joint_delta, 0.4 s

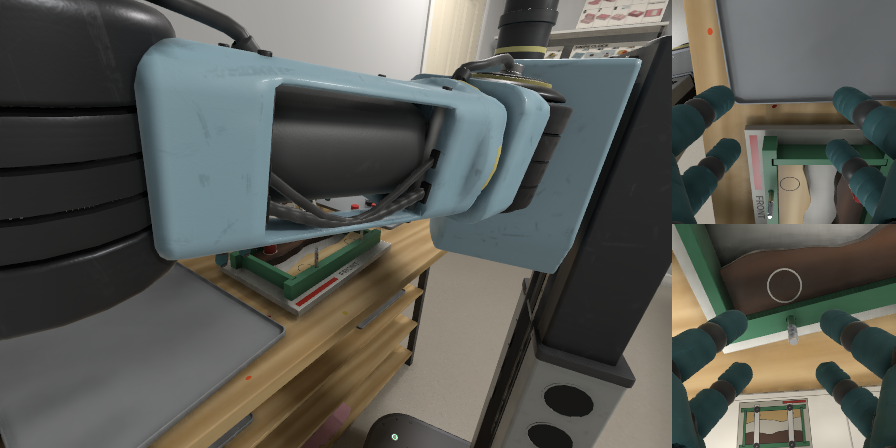R joints 79 45 -76 109 85 -98 -1, 450 -154 129, 0 1 -100, 45 89 1, 41, tips 19 -28 131, 19 29 131, -19 29 131, -19 -29 131. L joints 97 67 -88 124 -83 95 45, 394 238 171, 0 0 -100, 98 -22 0, 56, tips 19 36 131, 19 -36 131, -19 -36 131, -19 36 131. Torso joints 705. Base. Camera 76 521 376, 38 -84 -39, -90 -43 4

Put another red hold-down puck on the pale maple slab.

R466691527522511520334501t500500500i500500500m500500500r500500500 L500499500500500501500501t500500500i500500500m500500500r500500500 B500500500
